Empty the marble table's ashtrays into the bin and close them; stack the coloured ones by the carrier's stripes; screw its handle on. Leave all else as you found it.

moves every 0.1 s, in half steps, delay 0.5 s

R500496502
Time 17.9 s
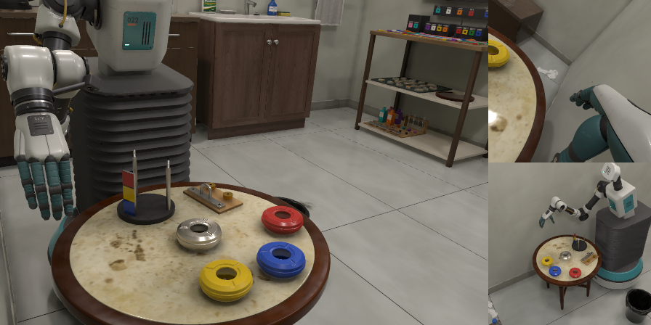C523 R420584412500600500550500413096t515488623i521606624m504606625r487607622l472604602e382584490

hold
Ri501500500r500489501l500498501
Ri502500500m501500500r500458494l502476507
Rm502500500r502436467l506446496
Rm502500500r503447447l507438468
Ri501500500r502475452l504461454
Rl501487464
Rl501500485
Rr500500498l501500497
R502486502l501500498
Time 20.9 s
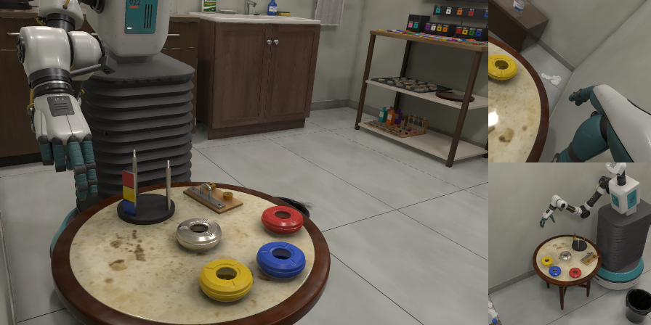C523 R428576413500600500554500416096t515488623i524605624m506606625r490540567l478539560e389573493

B488524578
B488524576
B489522571
B490520566
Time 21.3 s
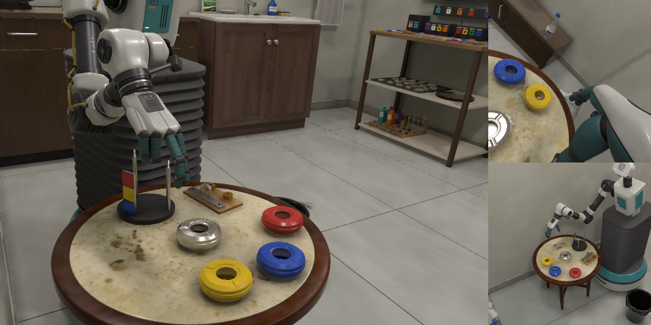C523 R461576427500600500568500426096t515488623i524605624m506606625r490540567l478539560e410573499

B492517557
B494514547
B495511535
B497508524
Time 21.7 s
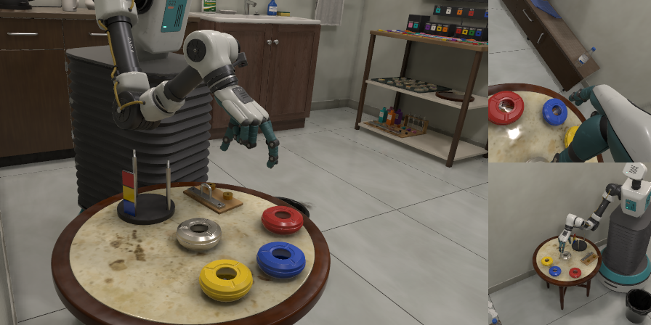C523 R500576453500600500583500444096t515488623i524605624m506606625r490540567l478539560e434573511

B499504511
hold
hold
hold
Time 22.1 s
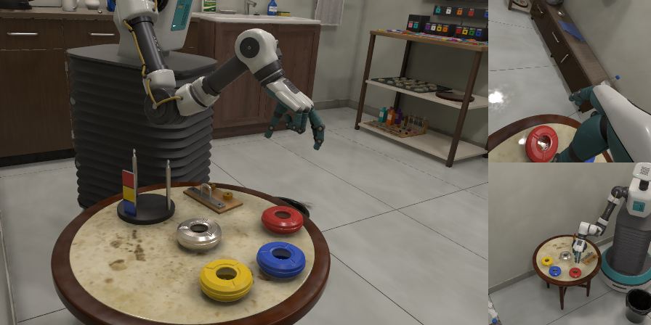C523 R527576480500600500592500460096t515488623i524605624m506606625r490540567l478539560e450573523

hold
hold
hold
hold
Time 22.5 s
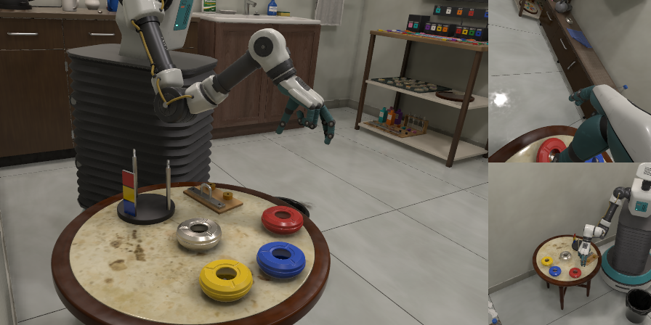C523 R534576489500600500594500466096t515488623i524605624m506606625r490540567l478539560e454573527

R494514492500494500500
R488534482500488500500
R482560470500480498500
R480576462500476498500
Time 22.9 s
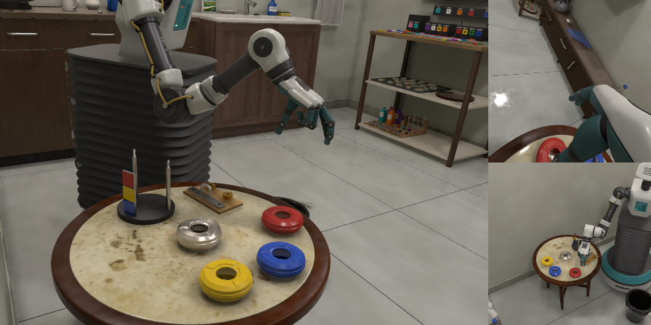C523 R534576489500600500594500466096t515488623i524605624m506606625r490540567l478539560e454573527

R476586456498472498500
R474588456498472498500
R474584458500472496500
R478578460500474496500
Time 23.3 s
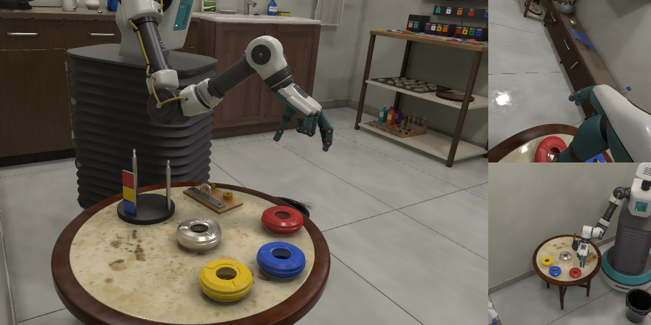C523 R533581486500600500596500471096t515488623i524605624m506606625r490540567l478539560e450573524

R482560468498480498500
R488540480498486498500
R494516490
hold
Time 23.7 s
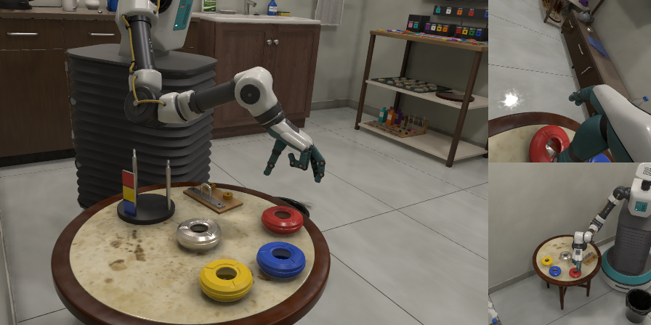C523 R528600477501600500600499491096t515488623i524605624m506606625r490540567l478539560e438573516

hold
hold
hold
hold
